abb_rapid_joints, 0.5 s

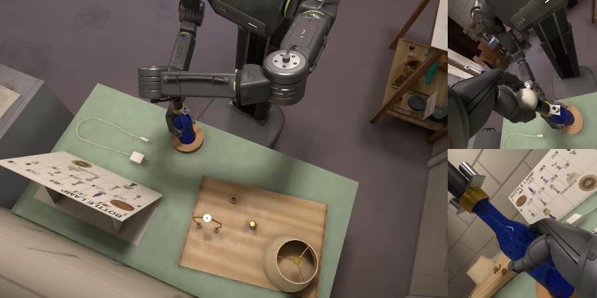R joints -12 11 -22 101 108 -17 -15, 434 -2 133, 24 97 -3, 97 -24 0, 46, tips 13 8 105, 18 66 105, 3 66 106, -10 68 102, -23 76 91. L joints 105 15 -105 81 143 -80 -89, 432 -23 342, -2 2 -100, 83 55 0, 39, tips 13 -11 104, 20 -63 105, 5 -62 105, -9 -36 47, -18 -35 42. Torso joints 784. Base. Camera 789 371 1126, -33 -20 -92, -56 83 2
T_ROB_R: MoveAbsJ [-12.4,11.2,-21.7,100.6,108.2,-16.5,-14.9], vmax, fine, tool0;
T_ROB_R: g_MoveTo 46.1;
T_ROB_R: Set_thumb [12.8,7.6,104.9];
T_ROB_R: Set_index [17.9,66.3,105.4];
T_ROB_R: Set_middle [3.5,66.2,105.5];
T_ROB_R: Set_ring [-10.4,67.9,102.3];
T_ROB_R: Set_little [-23.0,76.1,91.3];
T_ROB_L: MoveAbsJ [104.7,15.1,-104.8,81.3,143.4,-80.4,-88.9], vmax, fine, tool0;
T_ROB_L: g_MoveTo 39.3;
T_ROB_L: Set_thumb [13.4,-10.8,104.3];
T_ROB_L: Set_index [20.2,-63.1,105.0];
T_ROB_L: Set_middle [4.7,-62.1,105.0];
T_ROB_L: Set_ring [-8.9,-35.9,46.8];
T_ROB_L: Set_little [-18.4,-35.4,42.4];
Set_torso [783.6];
Set_base [0.0,0.0,0.0];

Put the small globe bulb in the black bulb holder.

T_ROB_R: MoveAbsJ [-12.4,11.0,-21.3,100.4,108.4,-17.0,-15.2], vmax, fine, tool0;
T_ROB_R: g_MoveTo 31.1;
T_ROB_R: Set_thumb [10.3,36.3,101.0];
T_ROB_R: Set_index [17.7,50.4,103.5];
T_ROB_R: Set_middle [4.0,55.7,103.2];
T_ROB_R: Set_ring [-10.0,60.9,101.3];
T_ROB_R: Set_little [-23.0,77.1,91.3];
T_ROB_L: MoveAbsJ [105.1,14.5,-105.5,80.5,144.1,-81.1,-90.2], vmax, fine, tool0;
T_ROB_L: g_MoveTo 56.4;
T_ROB_L: Set_thumb [12.9,-3.6,104.3];
T_ROB_L: Set_index [20.2,-72.9,105.1];
T_ROB_L: Set_middle [4.8,-73.7,105.0];
T_ROB_L: Set_ring [-8.9,-34.9,49.8];
T_ROB_L: Set_little [-18.4,-33.9,44.9];
Set_base [0.0,-0.1,0.0];
